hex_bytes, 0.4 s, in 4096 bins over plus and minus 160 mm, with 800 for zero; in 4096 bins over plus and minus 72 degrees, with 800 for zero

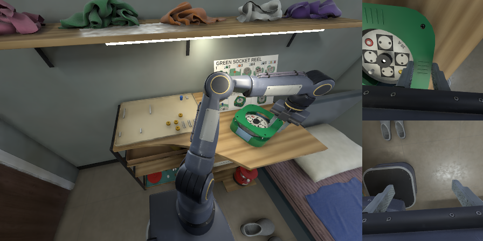R 419 468 -350, 0 100 0, 20 0 -98, 110. L 437 432 360, 0 100 0, 61 0 -79, 33. Base. Head 78 47. Camera 1309, 0 73 68, 100 0 0

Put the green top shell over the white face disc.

8008008008008008000007E87F7804800800800FFF800800800800800
